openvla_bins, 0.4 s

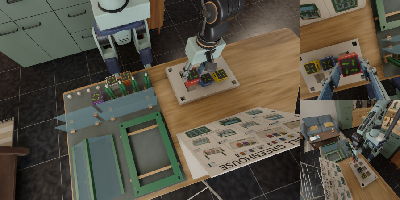R 173 -102 578, 4 38 92, -95 29 -8, 50. Base. Camera 673, -4 -37 -93

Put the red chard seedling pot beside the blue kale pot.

147 133 174 128 128 128 74 128 128 128
